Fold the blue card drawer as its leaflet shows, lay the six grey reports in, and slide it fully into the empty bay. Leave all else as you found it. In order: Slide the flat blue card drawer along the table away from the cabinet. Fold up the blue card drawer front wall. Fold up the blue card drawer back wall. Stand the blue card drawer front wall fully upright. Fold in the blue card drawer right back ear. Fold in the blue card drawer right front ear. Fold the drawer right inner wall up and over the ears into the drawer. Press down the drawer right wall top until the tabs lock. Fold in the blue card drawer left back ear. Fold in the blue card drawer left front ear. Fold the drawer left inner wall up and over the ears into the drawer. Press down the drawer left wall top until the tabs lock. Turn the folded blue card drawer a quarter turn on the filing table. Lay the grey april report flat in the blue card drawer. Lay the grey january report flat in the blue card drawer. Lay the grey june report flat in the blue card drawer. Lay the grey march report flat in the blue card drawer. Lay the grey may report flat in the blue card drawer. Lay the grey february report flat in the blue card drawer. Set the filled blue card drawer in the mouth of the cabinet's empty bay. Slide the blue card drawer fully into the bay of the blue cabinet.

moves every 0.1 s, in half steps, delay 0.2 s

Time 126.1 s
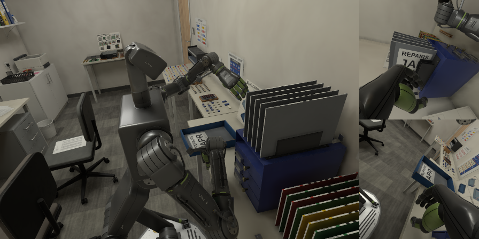C530 R518680442500600500486500599032t515523624i521570626m504571625r487571622l473573609e520665352 L565607478557582500483511598028t515475624i521433626m504431625r487432622l473429609e496615544

L547422453490500497500t500498500i500502500
L548424451490500497500t501492498i500504499m500503499
L549432450490500497500t500502500i500497500m500501500
L547440445490500497500i500499500r500502500l500503500
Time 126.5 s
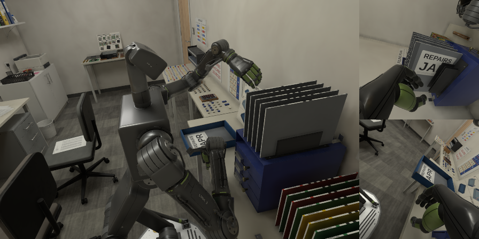C530 R518680442500600500486500599032t515523624i521570626m504571625r487571622l473573609e520665352 L576590468559581494483519597020t515470624i521437625m504433625r487434622l473431609e511606534

L546458440492500497500t500499500i500501500
L546478434492500497500t500500501i500501501m500502501l500502500
L545494426492500497500t500496500i500501500m500501500
L541502428492500497500t500502501i500499501
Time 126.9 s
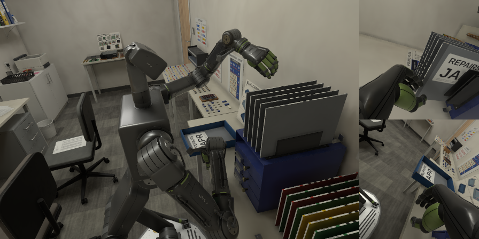C530 R518680442500600500486500599032t515523624i521570626m504571625r487571622l473573609e520665352 L587578456559580488484526595020t515470624i521436625m504434625r487435622l473434609e521597521

L524502456t500501501m500501500e514496473
L505500486t500502500i500499500m500501500
hold
hold
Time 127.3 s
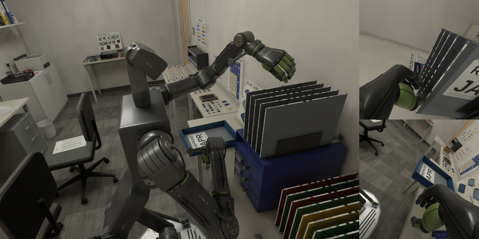C530 R519680441500600500486500599032t515523624i521570626m504571625r487571622l473573609e520665352 L596578441560578485484530594018t515470624i521436626m504435625r487435622l473434609e527596511

L497498500
hold
L500514497
L500540497
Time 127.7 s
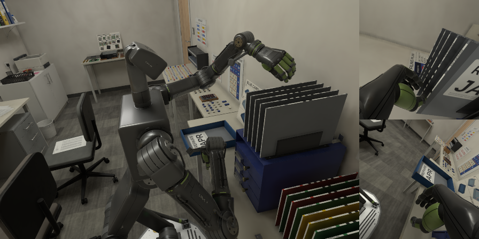C530 R518680442500600500486500599032t515523624i521570626m504571625r487571622l473573609e520665352 L596578442561578485484531594019t515470624i521436625m504436625r487435622l473434609e527596512

L500554497t500498500i500501500m500501500r500502500l500501500
L498550496t500492498i500504499m500502499
L498538496503500500500t500496500i500505500m500505500r500506500l500505500
L497522498512500501500r500506500l500506500
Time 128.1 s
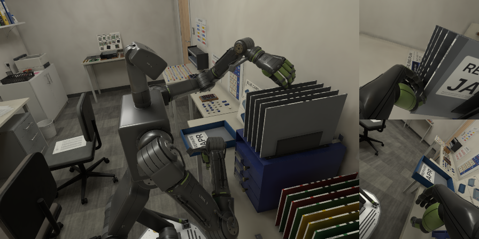C530 R518680442500600500486500599032t515523624i521570626m504571625r487571622l473573609e520665352 L597585441561578485484531594018t515470624i521436625m504436625r487436622l473434609e526601513

L498508496518500503500t500500501i500503500m500504500r500506500l500506500
L498500496518500503500t500498501i500505500m500505500r500506500l500506500
L498498496518500503500t500497500m500504500r500506500l500506500
L498498496516500502500t500501500i500504500m500504500r500503499l500505500
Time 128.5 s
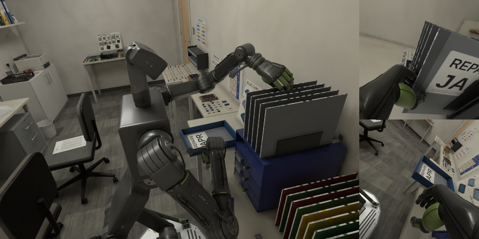C530 R518680442500600500486500599032t515523624i521570626m504571625r487571622l473573609e520665352 L597591441560580490484524596009t515466624i521441625m504442625r487442622l473440610e526602513

L498498496513500503500i500505500m500504500r500500499
L498498496513500503500t500495499i500501500m500499500r500502499l500503500
L498498496513500503500t501487497i499504498m500500499
L498500496514500501500t502481494i499506496m500501498r501502499
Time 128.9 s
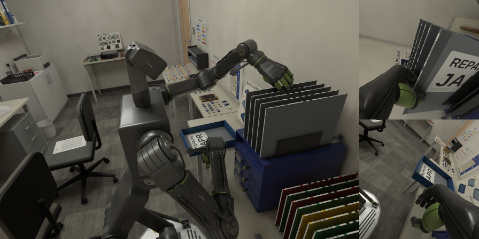C530 R518680442500600500486500599032t515523624i521570626m504571625r487571622l473573609e520665352 L597591441558581500484512598005t515467625i521446626m504447625r487446622l473446610e528597510

L499500494512500501500i499507497m500503498r501503499
Lt501483494i500508497m501504498l500501500
Lr500502499
Lm500503499r500502499
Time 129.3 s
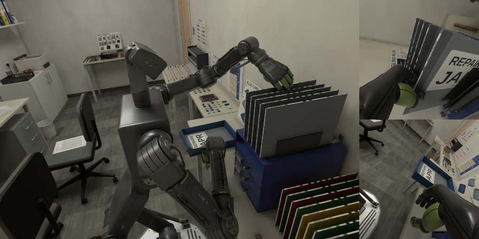C530 R518680442500600500486500599032t515523624i521570626m504571625r487571622l473573609e520665352 L596591442557582507484503599000t516463624i521447624m504447624r488447621l473448610e528594508

L498504493
L498498493504500501500
L499488494
L501462493504498501500
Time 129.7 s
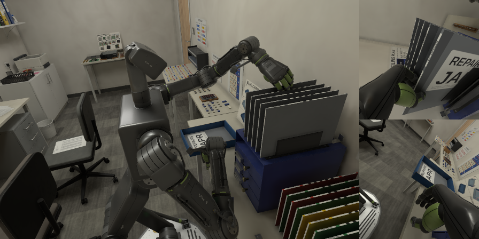C530 R518680442500600500486500599032t515523624i521570626m504571625r487571622l473573609e520665352 L596591441557582507484503599000t516463624i521448625m504448625r487447621l473449610e528594508

L498426493m501504498
L494404498
L493398499
L486416515
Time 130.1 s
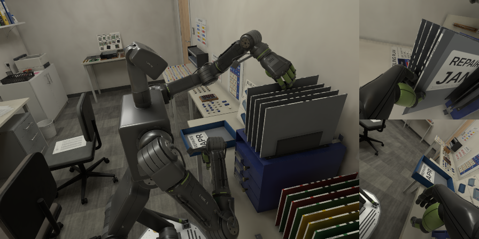C530 R519680442500600500486500599032t515523624i521570626m504571625r487571622l473573609e520665352 L597583441556582510483500599000t516463624i521448625m504447625r487447621l473449610e529587504

L473446542501500498500
L462474569503500500500t499485494e478494551
L453494587e475510572
L448504594502500501500
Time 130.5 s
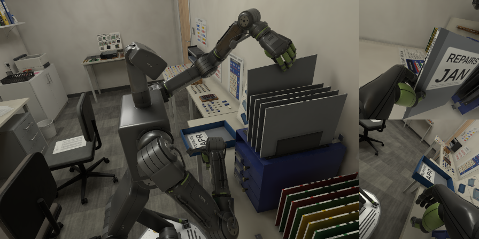C530 R518680441500600500486500599032t515523624i521570626m504571625r487571622l473573609e520665352 L594566444557582510483500599000t517462624i522447625m504448625r488449621l473449610e527576501

L445510594
L444516588504500501500
L448524584
L450534575503500502500
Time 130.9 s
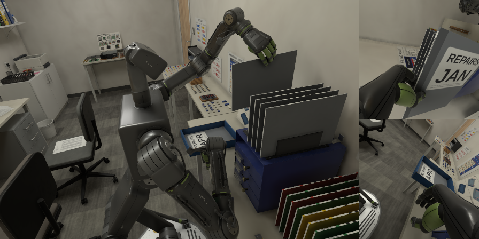C530 R518680442500600500486500599032t515523624i521570626m504571625r487571622l473573609e520665352 L584567464557582511483499599000t516462624i522447625m504448625r488449621l473449610e520580518

L449544572505498504500
L450554568506498502500
L451562563506500502500e441548560
L452566559506500502500e432548559
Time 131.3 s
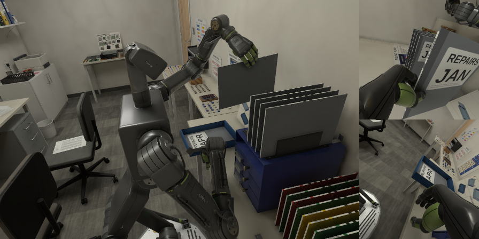C530 R518680442500600500486500599032t515523624i521570626m504571625r487571622l473573609e520665352 L573575483556582514483495598000t516462624i522447625m504448625r488448621l473449610e511589532

L450570558506500502500
L450572558508500503500
L450572558508498503500
L452570556505498504500
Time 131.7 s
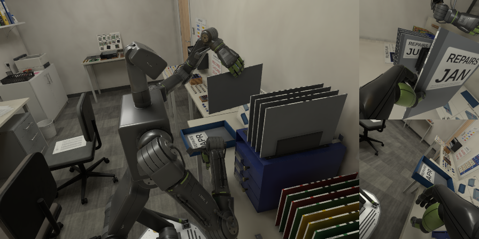C530 R518680442500600500486500599032t515523624i521570626m504571625r487571622l473573609e520665352 L562590497556581517483491598000t516462624i522447625m504448625r488448621l473449610e496600546

L452570556505500504500t498485495i499510496
L452570556506500502500
L452570556506500502500
L452570556506500502500
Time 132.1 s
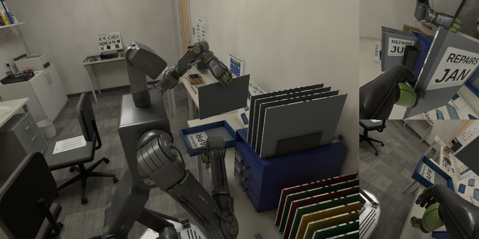C530 R518680442500600500486500599032t515523624i521570626m504571625r487571622l473573609e520665352 L552606511554582521482486597000t516462624i522447625m504448625r488449621l473449610e475608554

L452570556506500502500
L452570556506500502500e387430489
L452570556506500502500e408430479
L452570556506498502500e427444477
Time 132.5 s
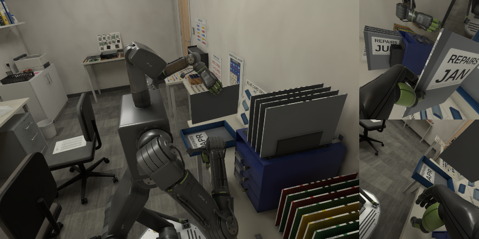C530 R518680442500600500486500599032t515523624i521570626m504571625r487571622l473573609e520665352 L541623524553581525482482597000t516462624i522447625m504448625r488449621l473449610e448602557

L452572559e444456477
L464550543504500501500e465470483
L481522518e483488492
hold
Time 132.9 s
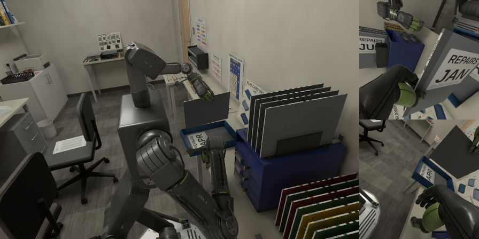C530 R518680442500600500486500599032t515523624i521570626m504571625r487571622l473573609e520665352 L531639538552580529481478596000t516462624i522447625m504448625r488449621l473449610e430589552

hold
hold
Lt497485494i498509496r500502499
L500498500
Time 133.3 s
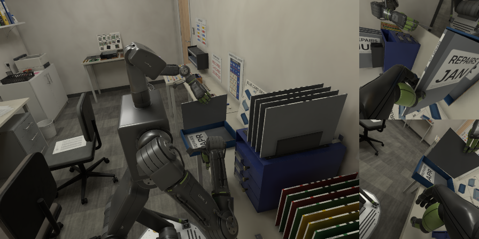C530 R518680442500600500486500599032t515523624i521570626m504571625r487571622l473573609e520665352 L529643541552580530481476595000t516462624i522447625m504448625r488449621l473449610e429587551

L503508502504500505500
L506520505507500508500
L506536505508500506500
L502550501
